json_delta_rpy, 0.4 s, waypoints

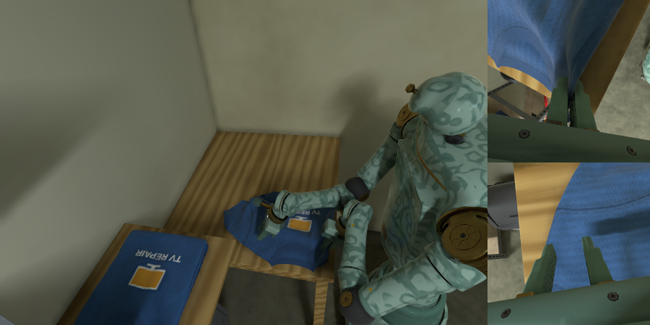R 574 -22 82, 51 -1 -86, -1 -100 0, 33. L 334 10 61, 44 5 -90, -90 7 -43, 5. Base. Camera 404 669 1042, 21 -74 -64, -98 -17 -12

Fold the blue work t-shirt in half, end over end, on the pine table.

{"right": {"position": {"x": 5.8, "y": 12.3, "z": -25.8}, "rotation": {"roll": 0.0, "pitch": 3.9, "yaw": -4.2}}, "left": {"position": {"x": 0.0, "y": 0.1, "z": 0.1}, "rotation": {"roll": 0.0, "pitch": 0.1, "yaw": 0.0}, "grip": 0.03}, "base": {"forward": 0.2, "left": 0.2, "turn_left": 0.0}}
